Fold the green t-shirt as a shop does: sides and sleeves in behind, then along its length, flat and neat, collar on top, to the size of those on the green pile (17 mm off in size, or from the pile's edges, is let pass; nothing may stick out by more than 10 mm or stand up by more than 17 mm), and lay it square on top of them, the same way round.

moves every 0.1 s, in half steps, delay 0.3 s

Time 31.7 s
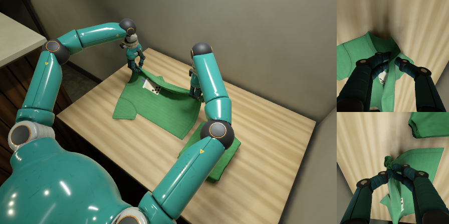C551 R530663404506600508441510420000t500494642i512507645m488507644e532621327 L458670460506600508559490580001t500510643i512491645m488491645e392611414

R501470498505500496500 L497458501506500497500
R500470500505500496500m500482492e496478495 L496458500
R498470499 L496462500504500498500
R498470499504500498500m500482491 L500466500504500498500t500494498
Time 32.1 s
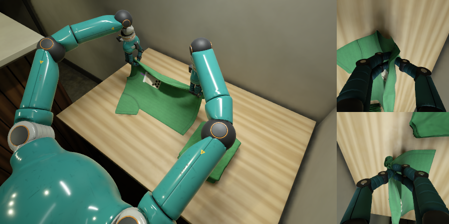C551 R530657405508599512441514420000t500494642i512507645m488507644e532618326 L458660460508599511559486579001t500510643i512491645m488491645e390608413

R500474500i500481491 L499470502504500498500
R500476500504500498500t500521487 L498474499504500498500i500504499
R500480500 L497478501i500505499
R500484500 L498484499501500498500
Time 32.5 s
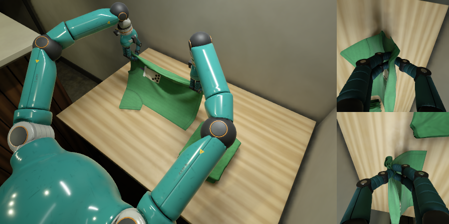C551 R530650405511598515442518421000t500494642i512507645m488506645e531614325 L457650460511598515559482579001t500510643i512491645m488491645e388605411

R500492500 L500492500i500505498m500505498
Lm500506498
hold
hold
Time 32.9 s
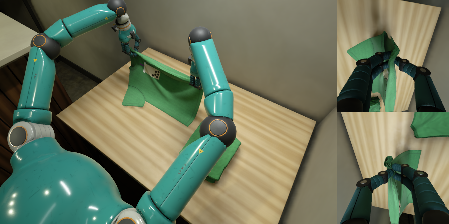C551 R531645404512598517442520421000t500494642i512506645m488506645e530612324 L457645460512598517559479578001t500510643i512492645m488491645e388603411

hold
Lt500493497i500505498
hold
hold
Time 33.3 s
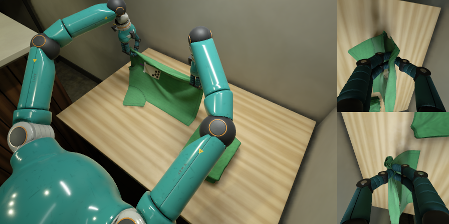C551 R530645404512598517442520421000t500494642i512506645m488506645e530612325 L457645460512598517559479578001t500510644i512492645m488491645e388603411

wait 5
R502492501501500498500 L502494501501500498500
R503486502504500498500 L502486501504500498500
R503480502505500496500 L503478502504500498500
R506476501505502496500 L504474500505500496500e500482491
R506470501506500497500 L506470501507500495500e499484493
R508468502507500495500 L506468501507500495500e499486493
